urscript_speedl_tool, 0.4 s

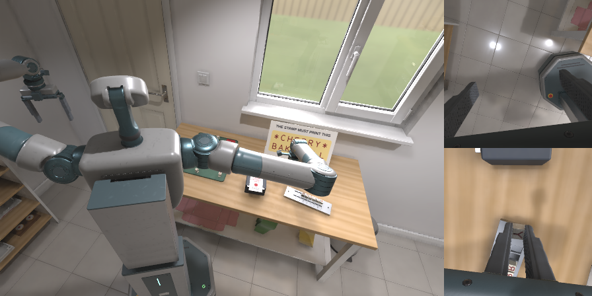R 412 994 832, -1 100 0, 33 0 95, 18. L -783 655 893, 0 100 0, 98 0 18, 128. Base. Camera 1112, 3 67 74, 100 -4 0

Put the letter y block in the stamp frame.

speedl(in_tool([-0.180, 0.023, 0.085, 0.01, -0.01, 0.23]), a=5) # right
rq_move(255) # right
speedl(in_tool([0.000, 0.000, 0.000, 0.00, 0.00, 0.00]), a=5) # left
rq_move(0) # left
set_base([0.000, 0.000, 0.000])
